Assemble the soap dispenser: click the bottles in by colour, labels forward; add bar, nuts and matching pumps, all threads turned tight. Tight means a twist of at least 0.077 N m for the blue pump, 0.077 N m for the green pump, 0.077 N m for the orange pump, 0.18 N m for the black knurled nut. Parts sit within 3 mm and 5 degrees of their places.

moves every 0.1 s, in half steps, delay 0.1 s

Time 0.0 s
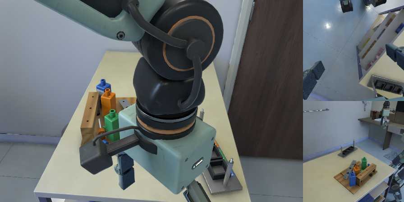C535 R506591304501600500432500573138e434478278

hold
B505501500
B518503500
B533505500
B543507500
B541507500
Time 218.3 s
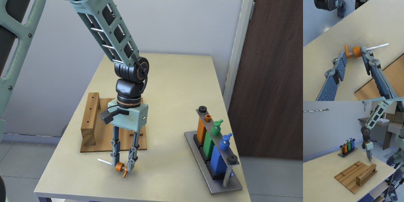C535 R485647381490597477408500540036e461508357

hold
hold
hold
R502500499500500500512
hold
R500500500
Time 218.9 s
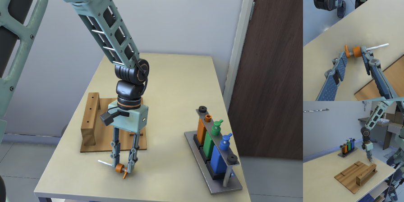C535 R485648381490597477408500540041e461508357

hold
hold
hold
R502486503
R503474505501502502500
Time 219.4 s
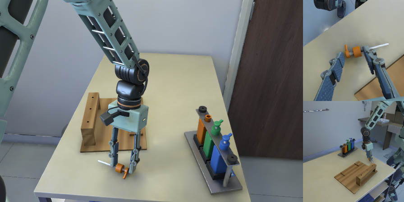C535 R485646382490597477408500540048e461507357

R502470506503514505500
R501472504507528510500
R503476500510548517500e535484470
R507480493511566526500e554488466
R512488489509576533500
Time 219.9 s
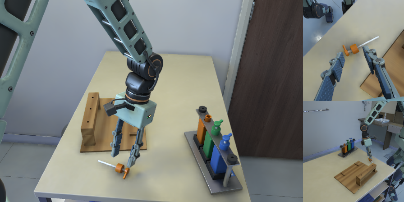C535 R486640381472596490428486568048e468503350

R517494486505578541487
R522502482498576546500
R523508481495574551500
R519514482488568555500
R516518484483562559500
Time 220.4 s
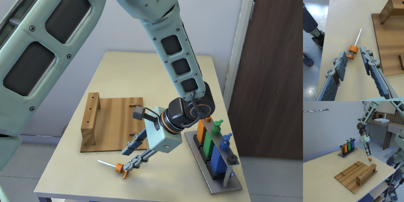C535 R491640377438576520498473596035e493513343

R510520490481554556500
R505520494482544550500
R503516498487528537500
R502512499491516521500
R498506501495508511500
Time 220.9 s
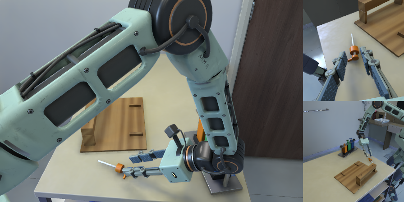C535 R493645375422551536539495592035e509531341

hold
hold
hold
R494504502
R485510506
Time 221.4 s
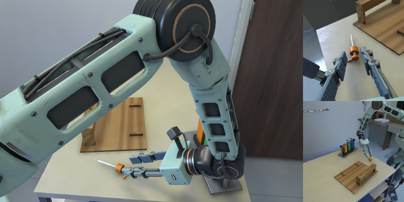C535 R492646375421550536540495592035e509532341

R471518514
R463524517499498498500
R468520513
R479514508
R491506504
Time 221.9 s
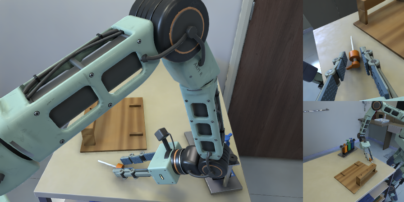C535 R485650379421551535539496592035e508534344

hold
hold
R500500500502500499479
hold
hold
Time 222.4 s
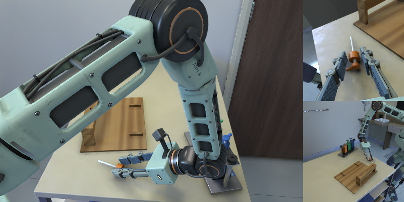C535 R484651379422551536539495592026e508534344

hold
hold
hold
hold
hold
R500486500
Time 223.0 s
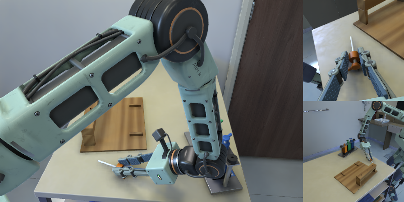C535 R484651379422551536539495592025e508534344

R502472499502500499500e487476499
R507462503512494489500
R515460507525484480500
R537452513539472469500
R561442523551464458500
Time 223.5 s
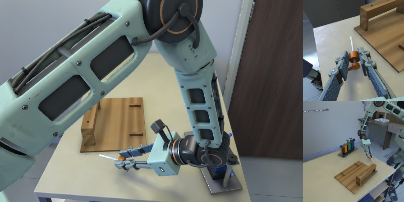C535 R490639381427557537521468592025e504523340

R578438530557456449500
R588438533561452444500
R594438536561448444500
R596436537558444444500
R594436536554442442500
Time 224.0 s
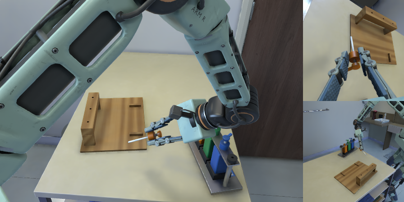C535 R512623389440570539461432562025e501511331

R593436537551440441500e488480484
R593436537548438441500
R593436537546436440500
R593438534540434439500
R591440533537434439500
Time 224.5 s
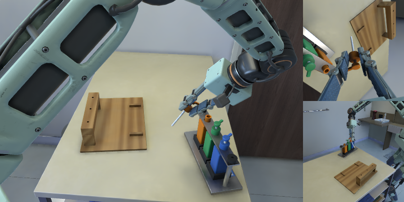C535 R537606398459581541410457494025e500509328

R575458530532438445500
R559478524527444451500
R538500515518458463500
R517510507510474476500
R504510502505488489500
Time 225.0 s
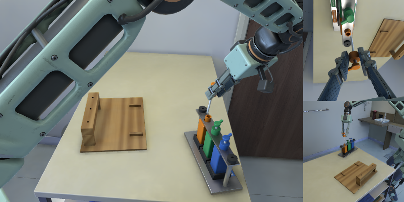C535 R551601404473586543414499448025e502510327

hold
hold
R500500500500500500500
R500502500
R500516500
R497534500
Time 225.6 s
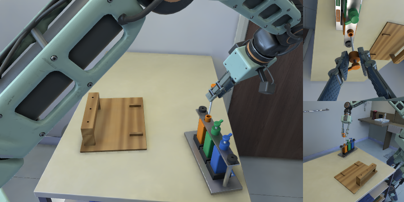C535 R551602404474586543415500447025e502511327

R498560501
R500576500
R502568499
R500546500
R500522500
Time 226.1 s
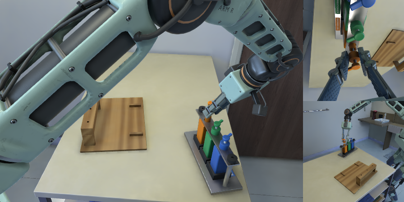C535 R551618404473586543415500447025e507517328

R500510500
hold
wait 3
R500502500
R500506500
R500510500
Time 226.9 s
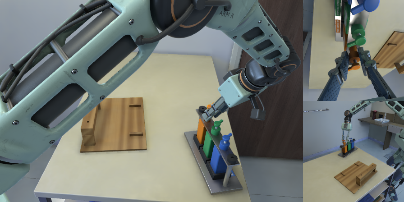C535 R551620404474586543415500447025e507517329

R500510500
R500506500
hold
hold
R497502500500500500510
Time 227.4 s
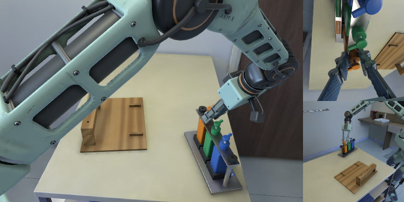C535 R551621404474586543415501447025e507518329

hold
hold
hold
hold
hold
R505488494
